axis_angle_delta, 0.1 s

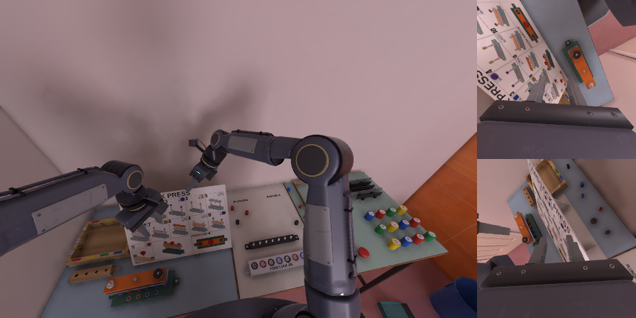R 518 82 317, -3 60 -80, 85 -40 -34, 36. L 380 202 302, 0 0 -100, -81 59 0, 40. Base. Camera 57 -15 812, 76 -14 -64, -18 -98 0

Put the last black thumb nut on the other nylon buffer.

right position: 1.8 3.9 -0.5; rotation: 0.45 0.28 0.85 10.0
left position: -0.1 0.0 0.0; rotation: -0.79 -0.25 -0.56 0.2; gripper: 4.1
base: 0.0 0.0 0.0
